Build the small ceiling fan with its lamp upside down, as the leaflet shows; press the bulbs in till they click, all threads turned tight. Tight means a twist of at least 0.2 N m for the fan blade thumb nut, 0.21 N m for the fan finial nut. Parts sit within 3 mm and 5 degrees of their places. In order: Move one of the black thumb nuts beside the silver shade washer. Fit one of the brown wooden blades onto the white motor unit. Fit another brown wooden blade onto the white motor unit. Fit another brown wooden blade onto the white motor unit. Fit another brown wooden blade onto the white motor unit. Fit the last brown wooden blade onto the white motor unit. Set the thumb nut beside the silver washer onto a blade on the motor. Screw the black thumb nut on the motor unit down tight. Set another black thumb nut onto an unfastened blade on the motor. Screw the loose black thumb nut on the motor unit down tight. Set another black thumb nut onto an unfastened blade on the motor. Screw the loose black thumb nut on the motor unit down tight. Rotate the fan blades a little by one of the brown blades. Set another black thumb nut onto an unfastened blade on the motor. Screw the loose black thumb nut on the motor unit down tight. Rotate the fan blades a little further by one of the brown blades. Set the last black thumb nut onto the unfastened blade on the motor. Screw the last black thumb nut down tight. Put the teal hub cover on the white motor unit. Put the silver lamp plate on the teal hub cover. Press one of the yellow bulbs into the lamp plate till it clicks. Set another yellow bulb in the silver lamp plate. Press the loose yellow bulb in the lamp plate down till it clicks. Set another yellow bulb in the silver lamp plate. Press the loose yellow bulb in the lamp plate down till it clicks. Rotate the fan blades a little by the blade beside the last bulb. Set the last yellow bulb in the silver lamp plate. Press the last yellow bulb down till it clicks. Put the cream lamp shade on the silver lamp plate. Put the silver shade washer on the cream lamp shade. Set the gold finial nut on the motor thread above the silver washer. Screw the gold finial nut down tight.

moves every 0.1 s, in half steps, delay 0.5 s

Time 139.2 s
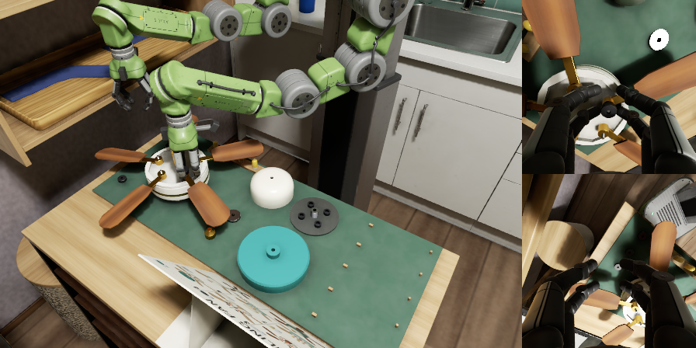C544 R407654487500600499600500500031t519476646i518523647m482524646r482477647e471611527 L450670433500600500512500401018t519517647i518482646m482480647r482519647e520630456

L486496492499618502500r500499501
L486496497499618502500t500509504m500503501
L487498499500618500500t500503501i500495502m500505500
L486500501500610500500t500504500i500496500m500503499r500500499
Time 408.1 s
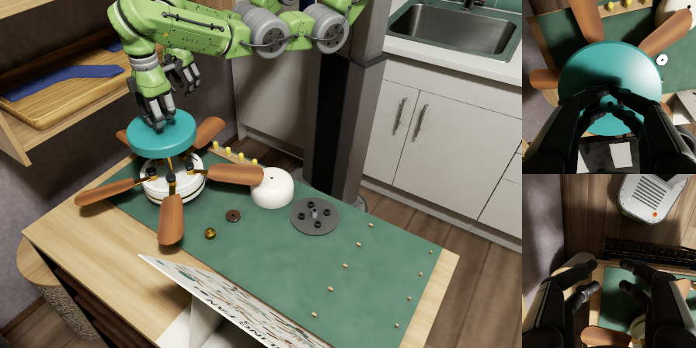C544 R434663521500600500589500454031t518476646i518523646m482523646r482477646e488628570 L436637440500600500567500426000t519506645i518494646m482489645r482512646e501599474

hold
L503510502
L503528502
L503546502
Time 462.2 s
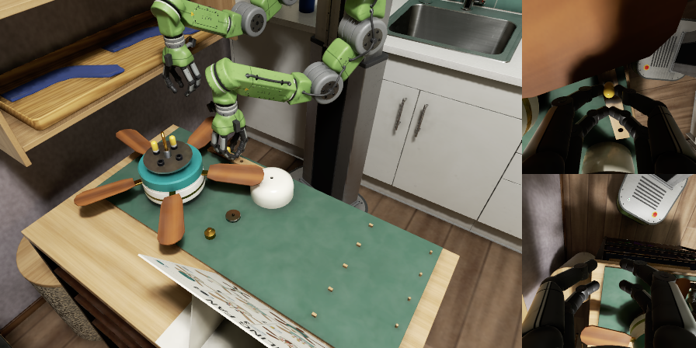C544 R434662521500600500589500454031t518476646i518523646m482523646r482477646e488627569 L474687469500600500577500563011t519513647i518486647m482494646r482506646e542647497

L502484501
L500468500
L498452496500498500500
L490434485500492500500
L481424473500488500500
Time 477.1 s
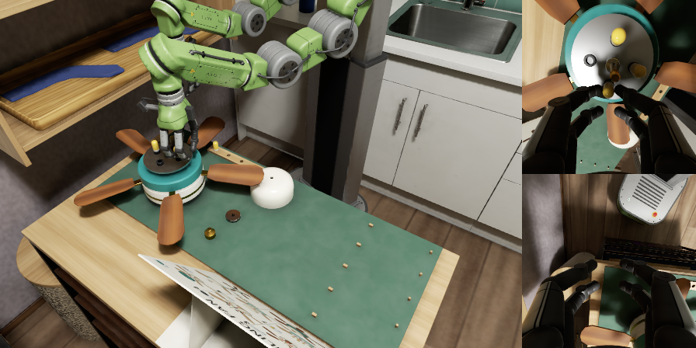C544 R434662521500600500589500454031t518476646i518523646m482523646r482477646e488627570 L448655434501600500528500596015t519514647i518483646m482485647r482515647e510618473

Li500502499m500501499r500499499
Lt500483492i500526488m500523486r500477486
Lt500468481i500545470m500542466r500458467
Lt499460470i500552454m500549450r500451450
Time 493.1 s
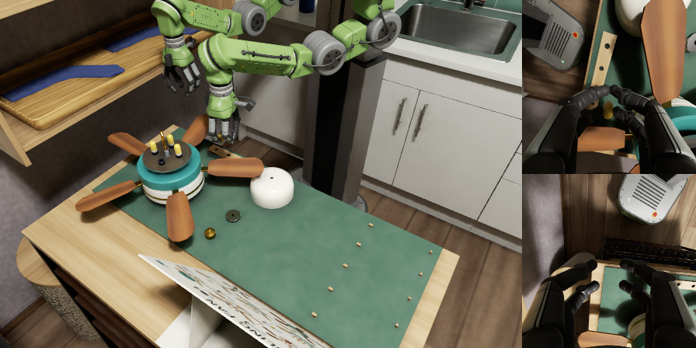C544 R435662521500600500589500454031t518476646i518523646m482523646r482477646e488627570 L473667461499600500464500407000t519507646i518494646m482485647r482513646e541622495

L430470446499586502500
L412478461497584501500
L401484476497576501500
L396490489498568503500e417470468
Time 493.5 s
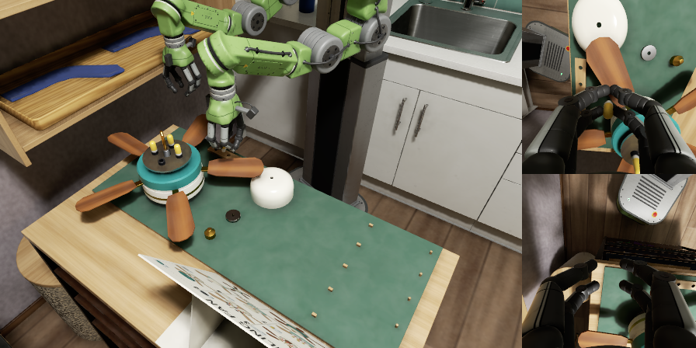C544 R435662521500600500589500454031t518476646i518523646m482523646r482477646e488627570 L475657441500600500445500417000t519507646i518494646m482485647r482513646e535615485

L396496500498560503500
L411500507498550503500
L426502508498538503500
L451506509498524503500
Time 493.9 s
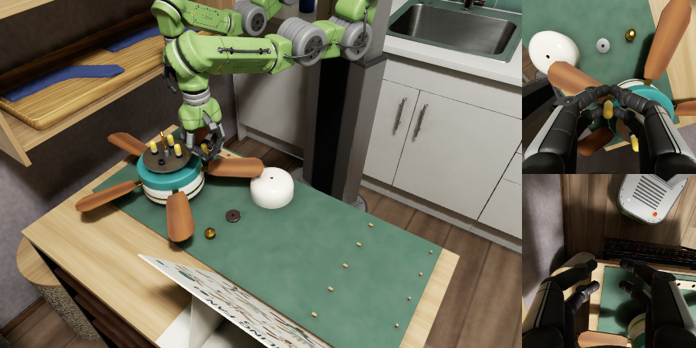C544 R435662521500600500589500454031t518476646i518523646m482523646r482477646e488627570 L461651428501600501407501462000t519507646i518494646m482485647r482513646e521603474

L474506506498514503500
L490506506
L498502503501502503500
hold
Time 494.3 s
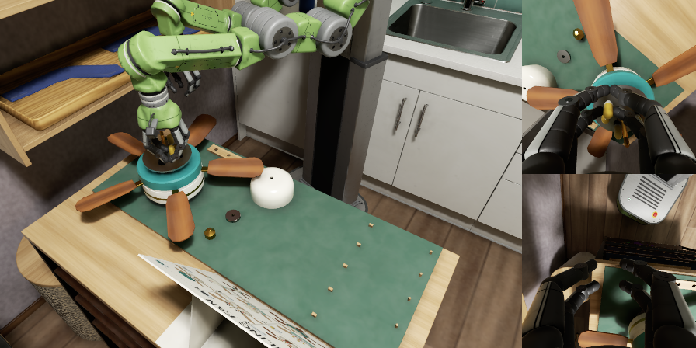C544 R434662521500600500589500454031t518476646i518523646m482523646r482477646e488627570 L440650426501600500400501506000t519507646i518494646m482485647r482513646e504594468

hold
hold
L501504505
L501510505e496512500
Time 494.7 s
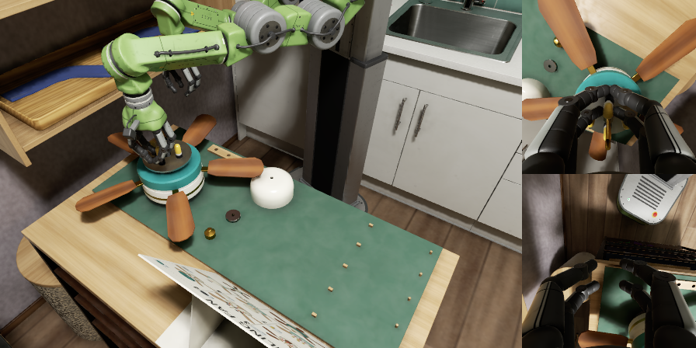C544 R434662521500600500589500454031t518476646i518523646m482523646r482477646e488627570 L432651427500600500402500518000t519507646i518494646m482485647r482513646e499591467

Re497498498 L502514504e496520500
L503514502e496518500
Re497498498 Le496510500
hold
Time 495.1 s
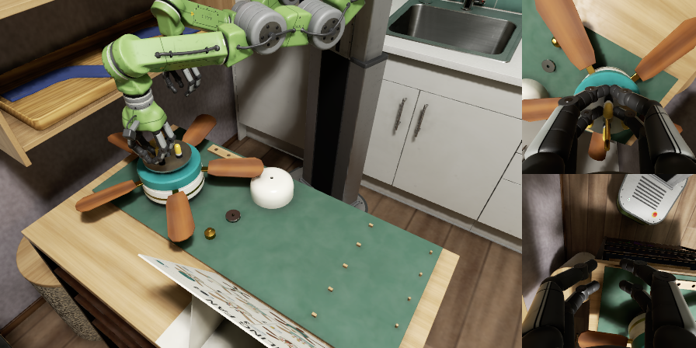C544 R434662521500600500589500454031t518476646i518523646m482523646r482477646e488627570 L432652427500600500402500518000t519507646i518494646m482485647r482513646e499592467

hold
hold
hold
hold
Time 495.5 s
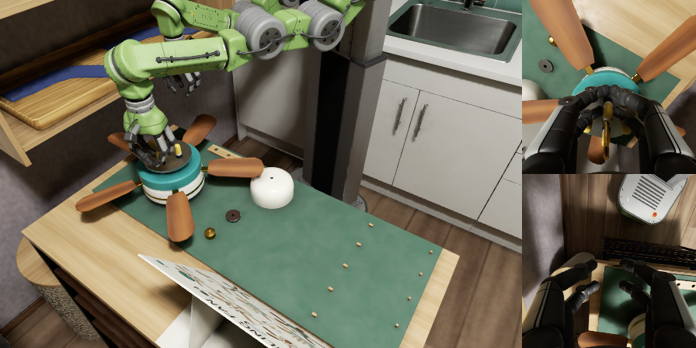C544 R435663521501600500589500454031t518476646i518523646m482523646r482477646e488627570 L432655427500600500402500518000t519507646i518494646m482485647r482513646e499595467

L502498504
hold
hold
hold
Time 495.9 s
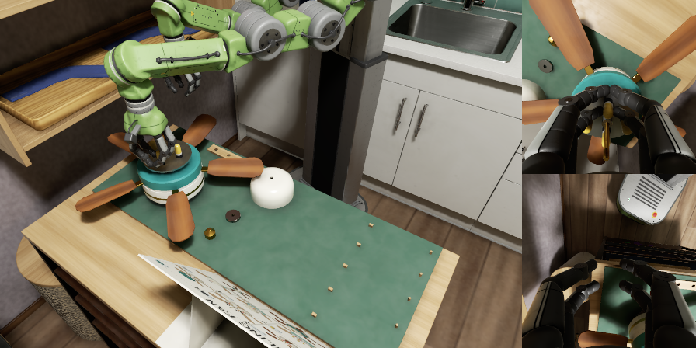C544 R434662521500600500589500454031t518476646i518523646m482523646r482477646e488627570 L432655427500600500402500518000t519507646i518494646m482485647r482513646e499596467

L503500502
hold
L503500502t500501500i500499499m500503499r500497499
Lt500507501i500492501m500499500r500502500
Lt500511500i500488501m500496500r500506500
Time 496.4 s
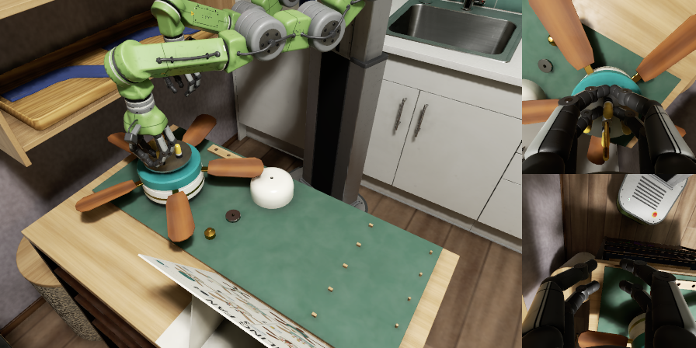C544 R434662521500600500589500454031t518476646i518523646m482523646r482477646e488627570 L432655428500600500402500518000t519507646i518494646m482485647r482513646e499596467

Li500489501m500496500r500506500
Li500493500
Lr500502500
hold
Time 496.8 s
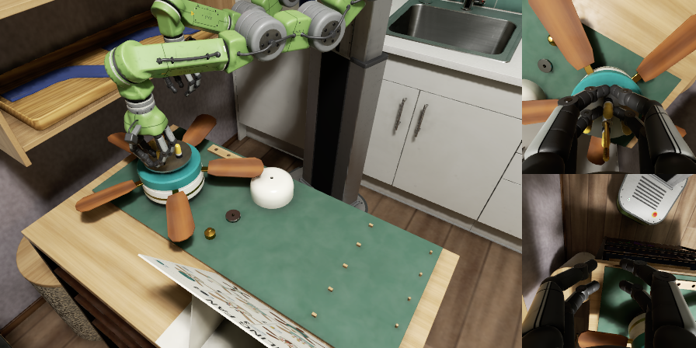C544 R434662521500600500589500454031t518476646i518523646m482523646r482477646e488627570 L432655428500600500402500518000t519508646i518493646m482485647r482513646e499596467

hold
L503488502498498499500
L503478502498492499500
L502458501500478500500
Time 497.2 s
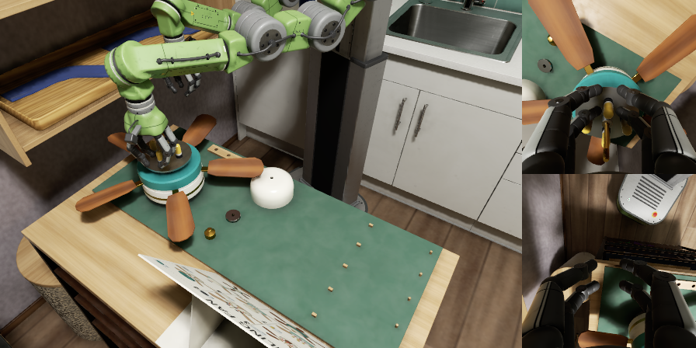C544 R434662521500600500589500454031t518476646i518523646m482523646r482477646e488627570 L432655428500600500402500518021t519519646i518482647m482481647r482519646e499596467

L503442502500460500500
L503426502500438500500
L503416502500422500500
L503412502500410500500
L503418502500404500500
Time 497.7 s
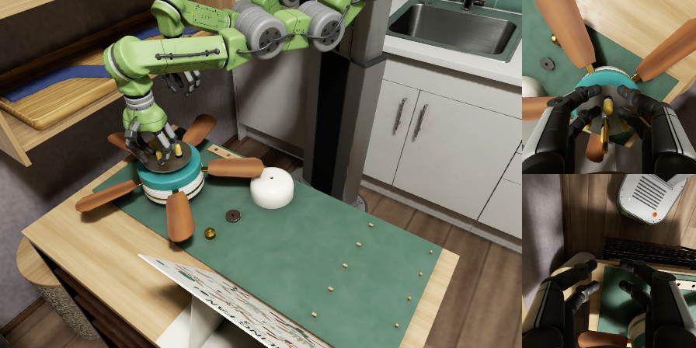C544 R434662521500600500589500454031t518476646i518523646m482523646r482477646e488627570 L432652428500600500401500514021t519519646i518481646m482481647r482519646e499595467

L503434502500402500500
L503452502500402500500
L503472502502402501500
L503486502502402501500e495492497
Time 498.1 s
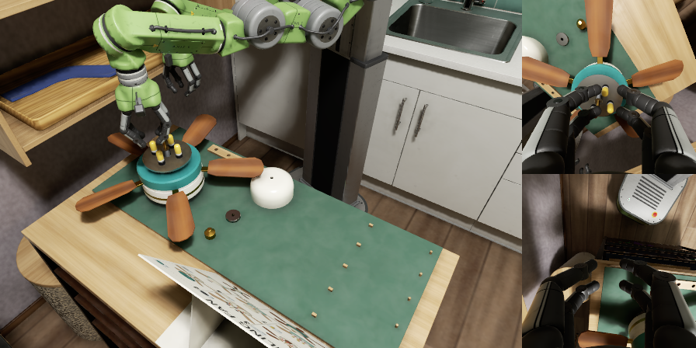C544 R434662521500600500589500454031t518476646i518523646m482523646r482477646e488627570 L432636428500600499406500465021t519519646i518481646m482481647r482519646e498588467

L503502502500402500500e497494498
L503512502500402500500
L502534504500402500500
L503550502500400500500
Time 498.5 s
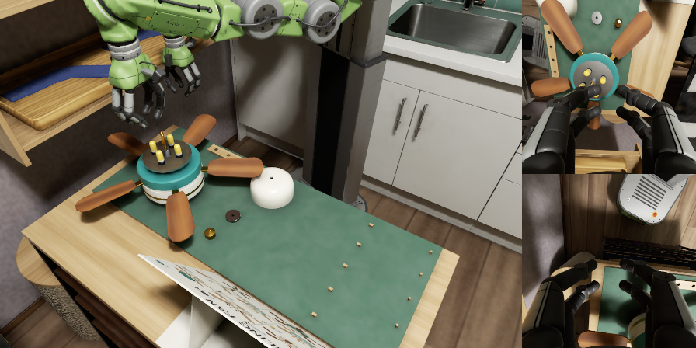C544 R434662521500600500589500454031t518476646i518523646m482523646r482477646e488627570 L432624428500600499446499416021t519519646i518481646m482481647r482519646e496582466

L503568502500400500500
L504578500500404500500
L503576502500414500500
L503566502501426503500
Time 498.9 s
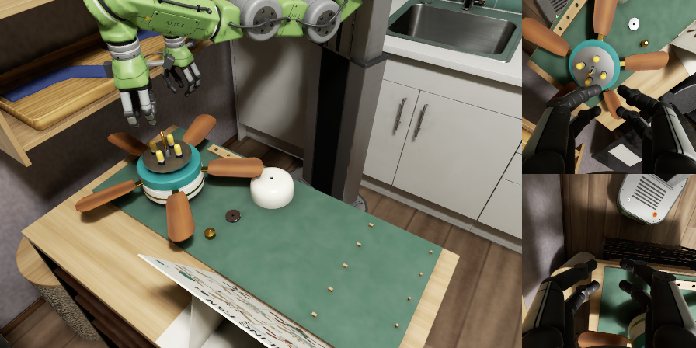C544 R434662521500600500589500454031t518476646i518523646m482523646r482477646e488627570 L432624428500600500525500403021t519519646i518481646m482481647r482519646e496583466

L503548502499444502500
L503530502500464500500
L502512504499484502500
L503502502499494502500
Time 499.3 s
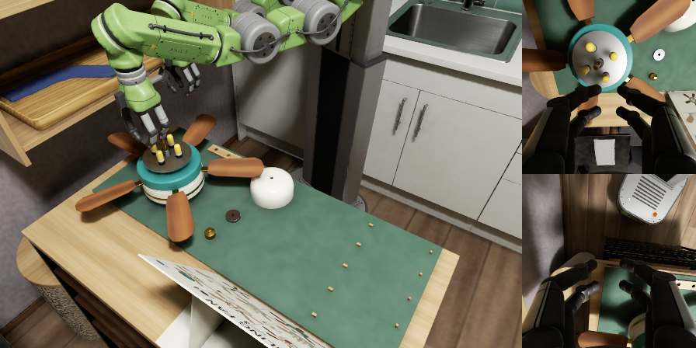C544 R434663521500600500589500454031t518476646i518523646m482523646r482477646e488627570 L432638428501600500578499437021t519519646i518481646m482481647r482519646e496597466

hold
hold
L503502502500502500500
L506508501
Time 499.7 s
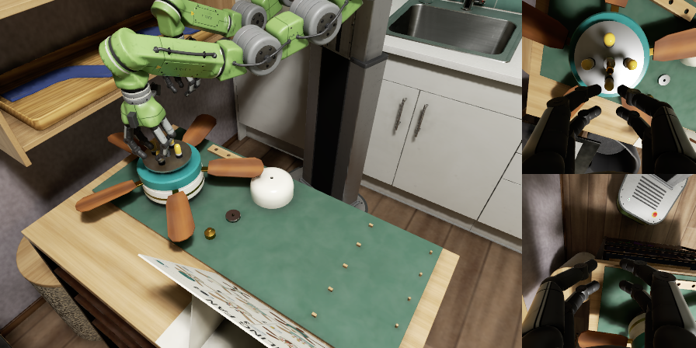C544 R434662521500600500589500454031t518476646i518523646m482523646r482477646e488627570 L432649428501600500597499475021t519519646i518481646m482481647r482519646e496605466

L506516501
L504520500
L503518502
L503514502
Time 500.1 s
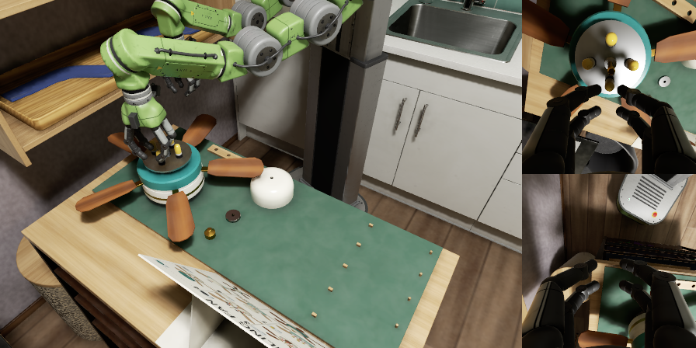C544 R434662521500600500589500454031t518476646i518523646m482523646r482477646e488627570 L432650428500600500598500478021t519519646i518481646m482481647r482519646e497605466

hold
L503500502
hold
Lt500496500i500505500m500505500r500495500
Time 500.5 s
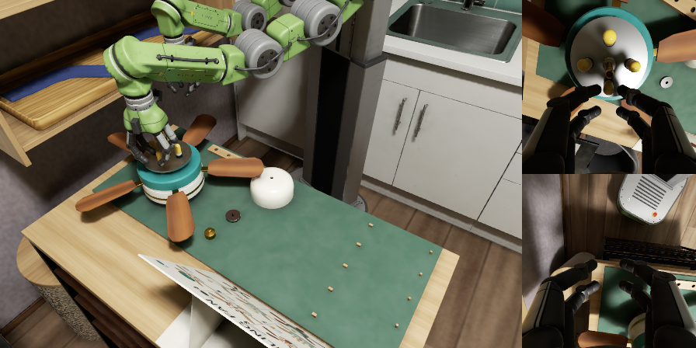C544 R434662521500600500589500454031t518476646i518523646m482523646r482477646e488627570 L432654428500600500597500477021t519519646i518481646m482481647r482519646e497607466

hold
Lt500496500i500505500m500505500
Lt500496500i500505500m500505500r500495500
Lt500501500i500501500m500505500r500495500
Lm500505500r500495500
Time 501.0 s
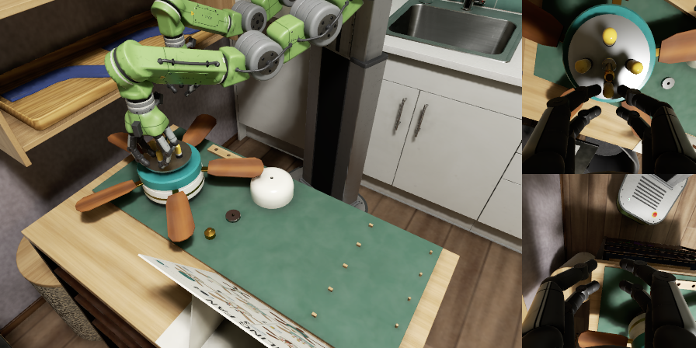C544 R434662521500600500589500454031t518476646i518523646m482523646r482477646e488627570 L432655428500600500597500477021t519519646i518481646m482481647r482519646e497608467

Li500500499m500505500r500495500
Lm500505500r500495500
Lm500505500r500495500
Lt500493497i500511496m500511495r500490495
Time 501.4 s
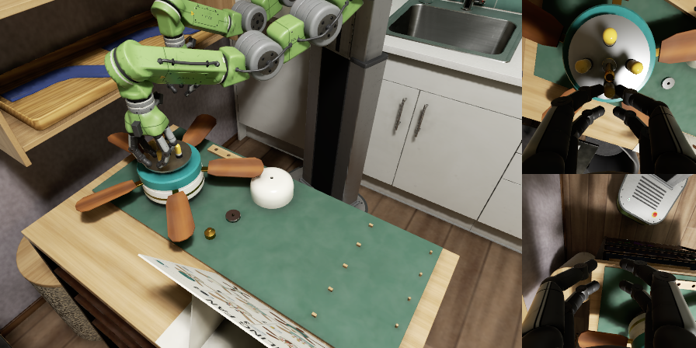C544 R434662521500600500589500454031t518476646i518523646m482523646r482477646e488627570 L432655428500600500597500477013t519514647i518486647m482487647r482513647e497608467

Lt500476488i500535480m500533477r500468478
Lt500463476i500549461m500547456r500453457
Lt500460471i500551453m500549449r500451450
L503494502r500452452
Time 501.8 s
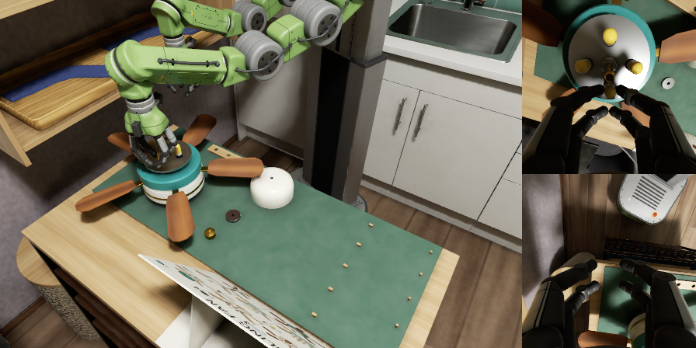C544 R434662521500600500589500454031t518476646i518523646m482523646r482477646e488627570 L432655428500600500597500477015t519516646i518485646m482493647r482508647e497608467

Lt499462473m500548451
hold
hold
L504500500500496500500
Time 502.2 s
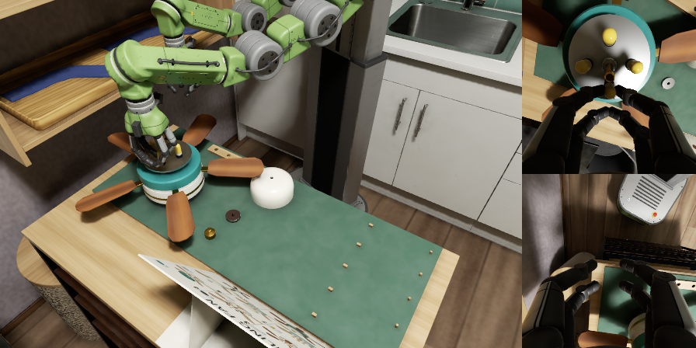C544 R434662521500600500589500454031t518476646i518523646m482523646r482477646e488627570 L432655428500600500597500477008t519513645i518489645m482496645r482505645e497608467

L507502500500492500500
L506502501
L506504501500498500500
L504508500
